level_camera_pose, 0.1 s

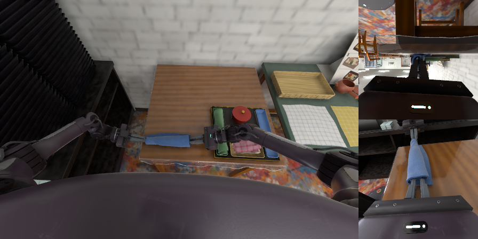R 70 709 277, -88 47 4, 5 0 100, 11. L -193 704 282, 93 37 -5, 9 -8 99, 4. Base. Head 3 60. Camera 1432, 0 87 50, 100 0 0
R518677319412547504505500600011 L452676320593537495509492599004 B500500500 E500500

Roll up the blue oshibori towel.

R517677319412547504505500600011 L452676321593537495509492599004
